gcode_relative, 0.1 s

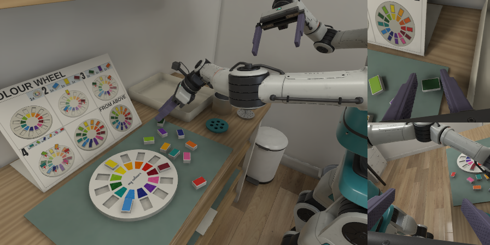R 400 -37 340, -27 81 -52, 90 2 -43, 128. L 705 198 58, 55 28 -78, 45 -89 0, 45. Base. Camera 193 780 576, 46 -67 -58, -81 -59 4

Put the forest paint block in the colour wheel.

T2 G91 G1 X-0.2 Y0.1 Z-5.2
